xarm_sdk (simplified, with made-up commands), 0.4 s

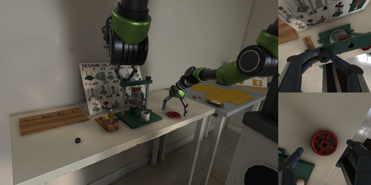R 575 -148 857, 0 0 -100, -65 -76 0, 113, tips 0 -66 146, 12 65 147, -12 65 147. L 588 154 1046, 0 -1 -100, 0 -100 1, 24, tips 0 21 145, 12 -20 146, -12 -21 146. Base. Camera -207 314 1242, 91 -27 -31, -26 -96 8
right.set_servo_cartesian([574.8, -147.6, 857.1, -180.0, -0.1, -40.4])
right.set_gripper_position(763)
right.move_thumb(0.0, -65.6, 145.5)
right.move_index(11.5, 64.6, 146.6)
right.move_middle(-11.5, 64.9, 146.7)
left.set_servo_cartesian([588.1, 154.3, 1046.3, 179.6, -0.1, -0.3])
left.set_gripper_position(164)
left.move_thumb(0.0, 20.8, 144.7)
left.move_index(11.5, -20.2, 145.9)
left.move_middle(-11.5, -21.0, 145.8)
base.move(0.0, 0.0, 0.0)

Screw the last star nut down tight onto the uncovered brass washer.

right.set_servo_cartesian([575.2, -148.2, 856.8, -180.0, -0.1, -40.4])
right.set_gripper_position(766)
right.move_thumb(0.0, -65.9, 145.4)
right.move_index(11.5, 64.9, 146.4)
right.move_middle(-11.5, 64.9, 146.1)
left.set_servo_cartesian([597.0, 180.7, 1049.3, 179.7, 0.0, -0.1])
left.set_gripper_position(370)
left.move_thumb(0.0, 41.5, 145.0)
left.move_index(11.5, -38.0, 146.1)
left.move_middle(-11.5, -38.9, 146.1)
